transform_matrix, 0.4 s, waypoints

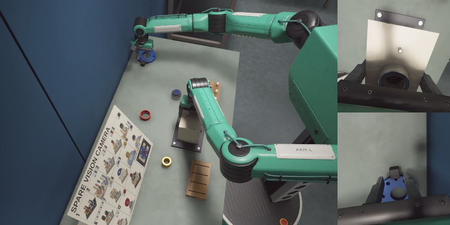R 606 -676 58, 0 1 -100, 92 -40 0, 42. L 453 -217 114, 0 0 -100, -91 42 0, 96. Base. Camera 724 383 1115, -14 -54 -83, -98 21 3
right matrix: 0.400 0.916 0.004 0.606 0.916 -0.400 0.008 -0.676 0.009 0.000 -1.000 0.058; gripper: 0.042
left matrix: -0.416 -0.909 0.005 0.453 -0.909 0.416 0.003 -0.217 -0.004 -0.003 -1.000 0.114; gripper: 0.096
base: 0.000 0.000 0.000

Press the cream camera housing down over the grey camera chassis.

right matrix: 0.400 0.916 0.004 0.606 0.916 -0.400 0.008 -0.676 0.009 0.000 -1.000 0.059
left matrix: -0.409 -0.913 0.004 0.454 -0.913 0.409 -0.006 -0.217 0.004 -0.006 -1.000 0.117; gripper: 0.086
